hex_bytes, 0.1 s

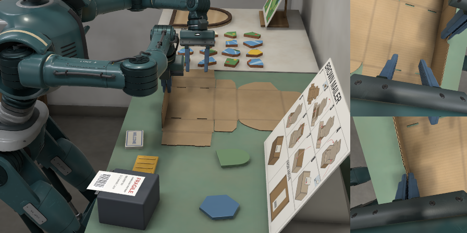R -33 755 1601, 3 95 32, 100 -1 -8, 3. L 63 725 1688, -3 89 -45, -100 1 8, 48. Base. Camera 814, 0 47 88, 100 1 0

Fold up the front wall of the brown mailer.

800800800800800800FFF74990678A8017977FCE6B800800800
